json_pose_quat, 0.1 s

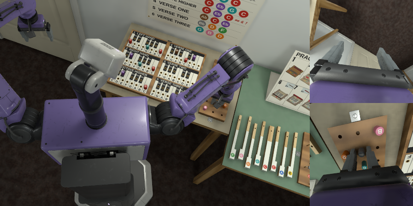R 265 -550 42, 0 0 -100, 41 91 0, 29. L 521 271 254, 0 0 -100, 0 100 0, 94. Base. Camera -269 -92 1290, 40 -11 -91, -8 -99 8
{"right": {"position": [0.265, -0.550, 0.042], "rotation": [0.000, 0.209, 0.978, 0.000], "gripper": 0.029}, "left": {"position": [0.521, 0.271, 0.254], "rotation": [0.001, 0.000, 1.000, 0.000], "gripper": 0.094}, "base": [0.000, 0.000, 0.000]}

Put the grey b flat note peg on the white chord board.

{"right": {"rotation": [0.001, 0.209, 0.978, -0.001], "gripper": 0.008}}
